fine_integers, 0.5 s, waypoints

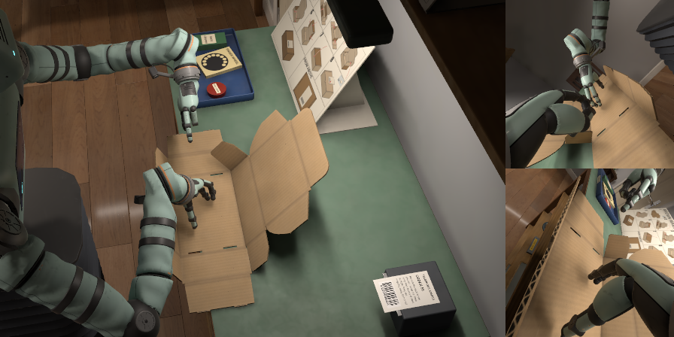R 458 -11 828, 21 -18 -96, 51 86 -4, 75, tips 13 -3 105, 18 83 106, 4 85 105. L 467 195 883, 2 -34 -94, -5 94 -34, 0, tips 28 -65 80, 24 -92 102, 5 -34 54. Base. Camera 399 -1007 2095, 12 65 -75, 98 -19 -1
45850,-1115,82779,7566,27810,-1685,7506,1277,-347,10523,1753,8348,10595,358,8490,10524,46718,19488,88323,-788,30828,-5353,0,2771,-6514,7958,2377,-9172,10165,480,-3386,5383,0,0,0

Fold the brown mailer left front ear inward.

46333,-3385,82450,3518,30317,-661,6503,1271,128,10505,1755,7800,10568,359,7814,10543,40581,21143,87648,-1387,30792,-5406,0,2818,-6471,7934,2385,-9182,10160,497,-3395,5404,-7,10,2
